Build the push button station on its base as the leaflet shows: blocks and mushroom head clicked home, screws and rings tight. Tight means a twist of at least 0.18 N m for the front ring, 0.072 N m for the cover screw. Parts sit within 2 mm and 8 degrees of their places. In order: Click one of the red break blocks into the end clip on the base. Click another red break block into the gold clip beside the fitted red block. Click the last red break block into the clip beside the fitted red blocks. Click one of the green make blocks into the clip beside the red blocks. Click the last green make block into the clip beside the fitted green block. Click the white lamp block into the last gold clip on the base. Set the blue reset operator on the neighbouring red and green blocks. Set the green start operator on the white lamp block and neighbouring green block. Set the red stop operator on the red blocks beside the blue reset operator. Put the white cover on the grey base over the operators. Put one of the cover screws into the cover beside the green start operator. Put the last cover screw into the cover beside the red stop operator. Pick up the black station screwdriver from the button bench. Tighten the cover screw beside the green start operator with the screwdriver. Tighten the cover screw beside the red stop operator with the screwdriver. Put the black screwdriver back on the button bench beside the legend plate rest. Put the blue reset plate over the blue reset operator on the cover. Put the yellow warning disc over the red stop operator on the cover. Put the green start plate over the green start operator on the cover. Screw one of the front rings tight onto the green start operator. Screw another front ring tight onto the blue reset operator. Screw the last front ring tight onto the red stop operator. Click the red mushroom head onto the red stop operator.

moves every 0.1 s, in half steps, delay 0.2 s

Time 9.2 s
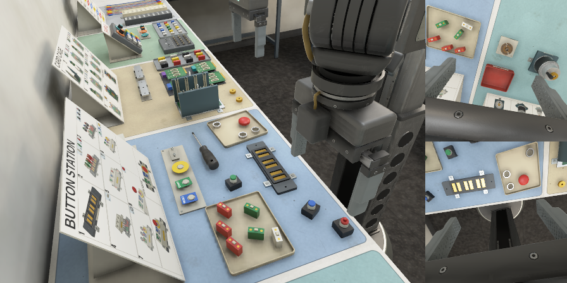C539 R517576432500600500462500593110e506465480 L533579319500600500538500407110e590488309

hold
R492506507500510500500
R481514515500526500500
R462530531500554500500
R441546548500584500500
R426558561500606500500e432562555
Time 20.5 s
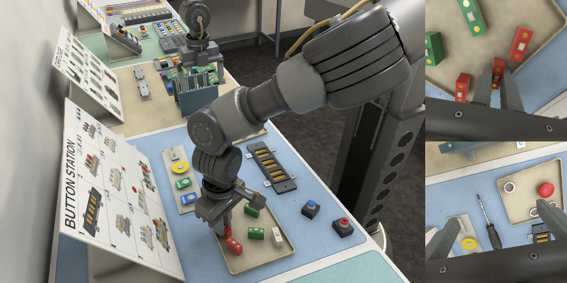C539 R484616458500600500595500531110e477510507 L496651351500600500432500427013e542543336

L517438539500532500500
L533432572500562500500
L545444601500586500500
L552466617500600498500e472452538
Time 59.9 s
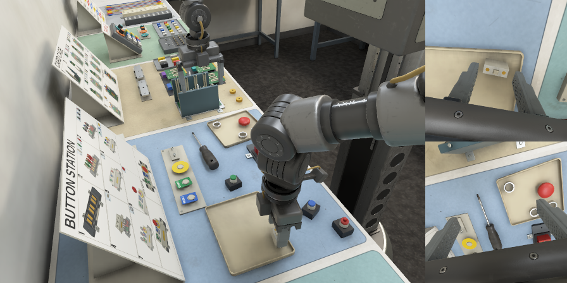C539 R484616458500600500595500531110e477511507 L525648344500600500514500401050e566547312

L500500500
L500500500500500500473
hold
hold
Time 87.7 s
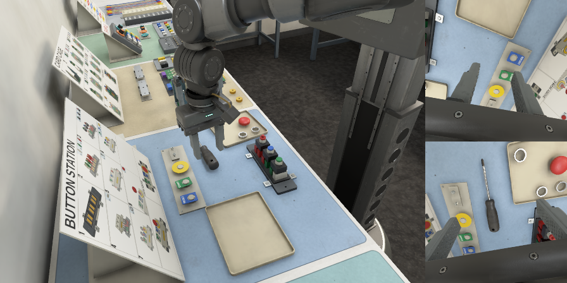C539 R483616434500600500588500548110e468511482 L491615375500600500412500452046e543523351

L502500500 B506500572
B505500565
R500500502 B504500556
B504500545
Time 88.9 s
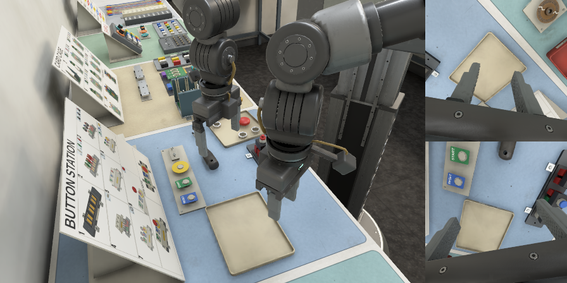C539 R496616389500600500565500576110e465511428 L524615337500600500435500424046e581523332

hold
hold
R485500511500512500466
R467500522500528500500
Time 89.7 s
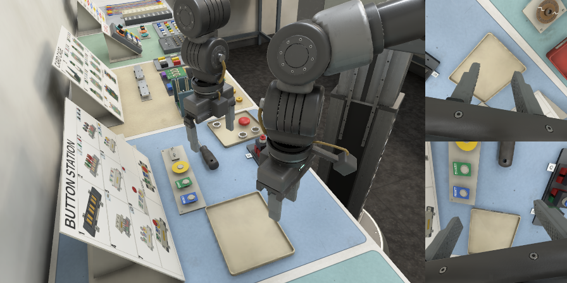C539 R490616392500600500578500562096e461512435 L525615336500600500435500424046e581523332

R392500569500588500500
R392498567500588500500
R394500567500588502500
R394500569500588502500
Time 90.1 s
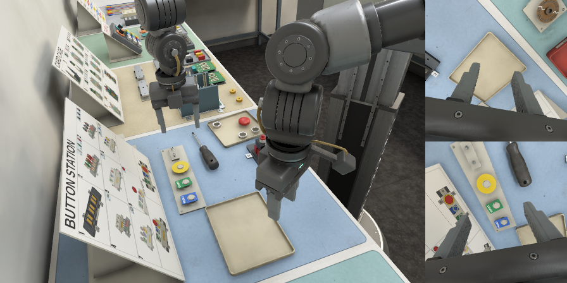C539 R468616406500600500600500507076e452516457 L524615337500600500435500424046e581523332

R392500569502588500500e495506571
R392500567500586500500
R390500562500582502500
R387500554502576502500
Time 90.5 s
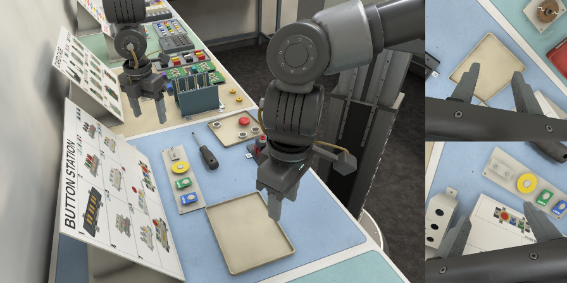C539 R446616420500600500584500446076e449519475 L525615337500600500435500424046e581523332

R382498534502562500500
R381502514500546500500
R389518489500524502500
R402540477
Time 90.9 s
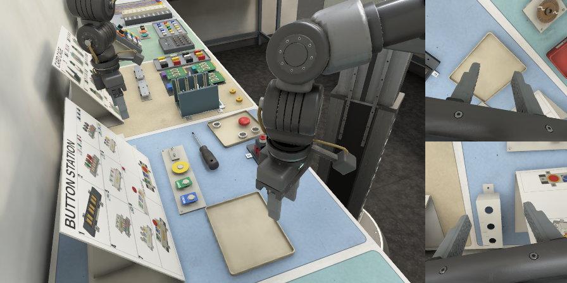C539 R422616431501600500545500411076e449522480 L525615337500600500435500424046e581523332

R434570474
R467596482500498502500e513590431
R491592493
R500568500
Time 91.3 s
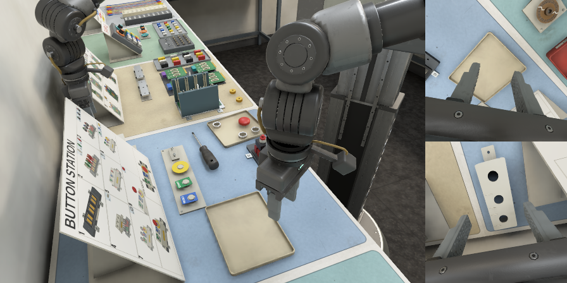C539 R403623428501600500534500406076e449530462 L524615337500600500435500424046e581523332

R502536498
hold
hold
hold
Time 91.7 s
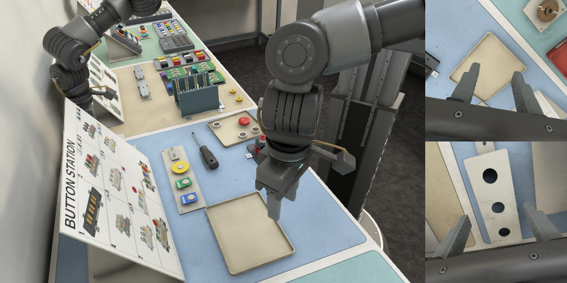C539 R401638428501600500534500406076e451543456 L524615337500600500435500424046e581523332

hold
R500512498
R500526496
R500540496
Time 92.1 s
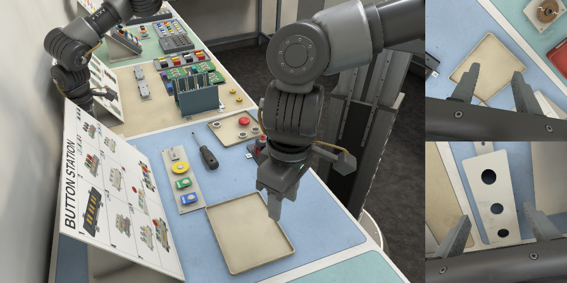C539 R401638427500600500535500406076e451543456 L525615337500600500435500424046e581523332

R500546498
R500542500
R500534500
R500518500
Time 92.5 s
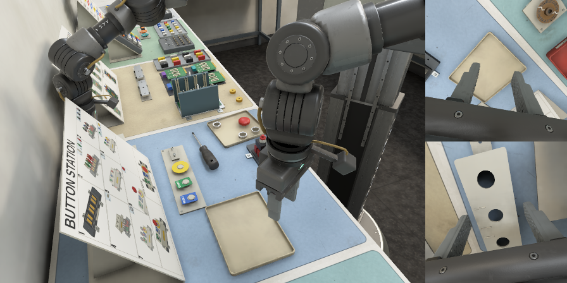C539 R401645427500600500535500406076e453549452 L524615337500600500435500424046e581523332

hold
hold
R500500500500498500473
hold
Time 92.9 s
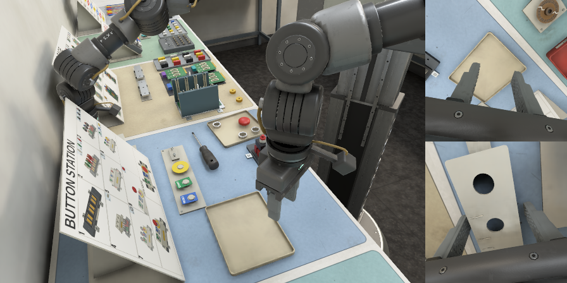C539 R401649427500600500535500406076e455553450 L524615337500600500435500424046e581523332

R500500500500500500500
hold
hold
hold
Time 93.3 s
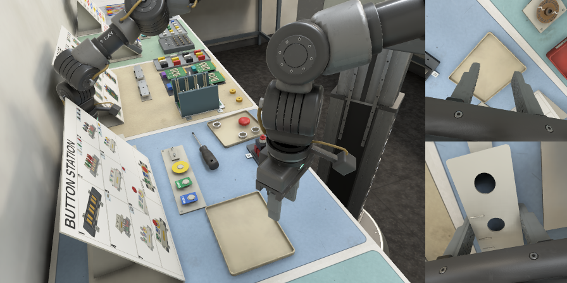C539 R401649427500600500535500406058e455553449 L524615337500600500435500424046e581523332

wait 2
R500480500
R502454500
R502416502
R510394503
R539398513
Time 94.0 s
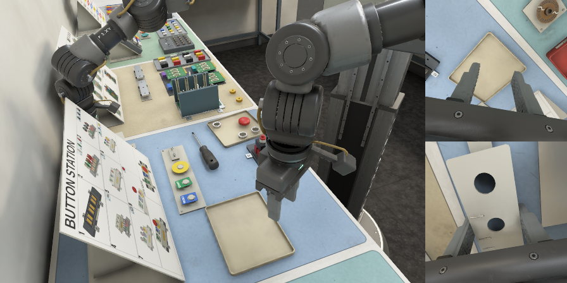C539 R401646427500600500535500406058e453550452 L524616337500600500435500424046e581523332

R572420523
R600452533
R619480538
R629496533500496498500
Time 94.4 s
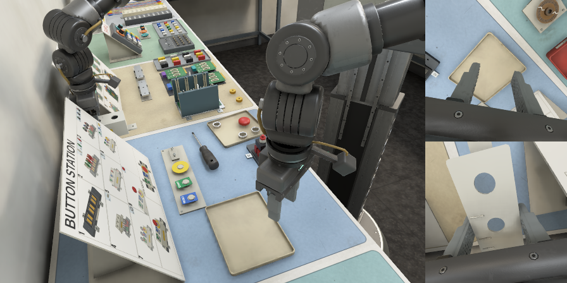C539 R408627429500600500535500406058e448533469 L524616337500600500435500424046e581523332

R634500525500488498500
R635500509500478498500
R636502495502468498500
R635502479502458498500
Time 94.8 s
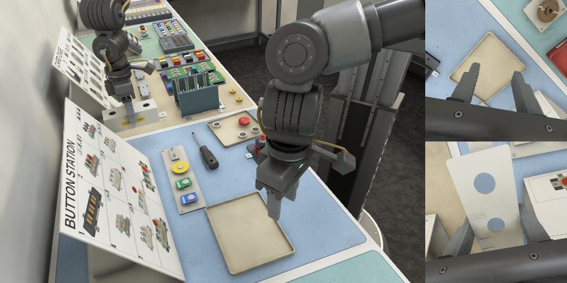C539 R433624436499600500538500408058e449531490 L524615337500600500435500424046e581523332

R632502465502448498500e492500448
R629502457500440498500e493496426
R627502451500438498500
R629502451502438498500e500498384 Le500500500
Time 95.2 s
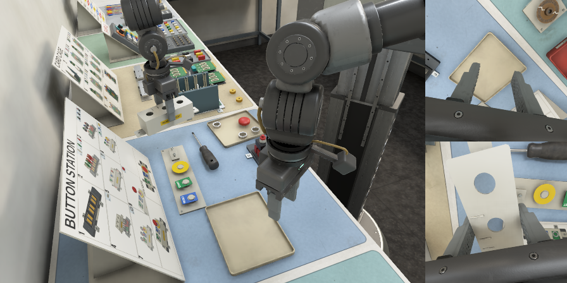C539 R460624433499600500563501422058e448532487 L524615337500600500435500424046e581523332

R629502449502438498500e511498363
R627500449500438498500e526486348
R627498449500438498500e541484339
R625498451500438500500e555494338
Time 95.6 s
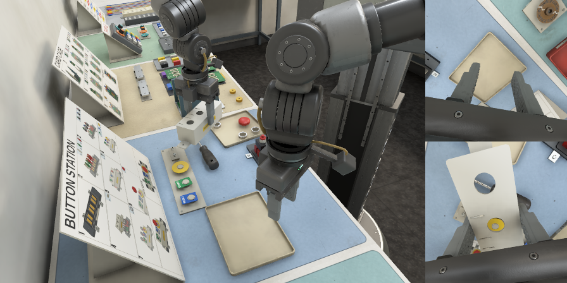C539 R482624425499600500587500451058e449531464 L524616337500600500435500424046e581523332

R625498451500438500500e571504341
R625504453500438498500e584514350
R621510454500442498500e595498363
R590530466500456498500e581508396
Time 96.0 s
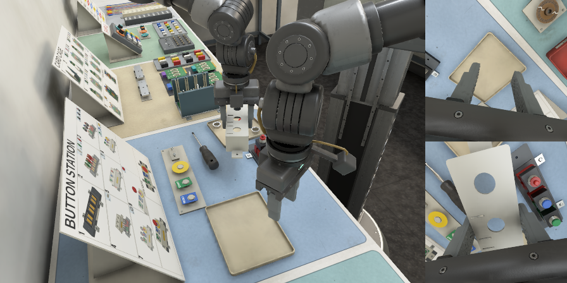C539 R511624414499600500600501499058e460530431 L524615337500600500435500424046e581522332

R549554481500476500500
R518564495
R500556500500498500500
R496534502
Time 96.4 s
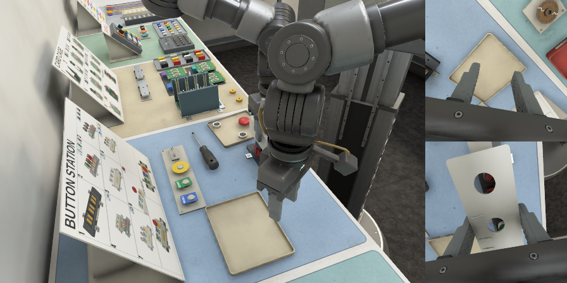C539 R530630406500600500595500531058e476533410 L525615336500600500435500424046e581523332

hold
hold
hold
hold
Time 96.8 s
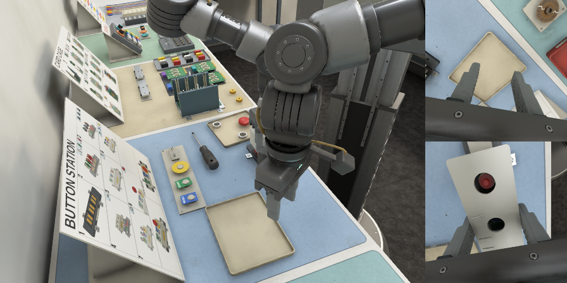C539 R530639407500600500595500532058e477541410 L524615337500600500435500424046e581523332

R498502500
R498508500498500498500
R498520500
R500532500
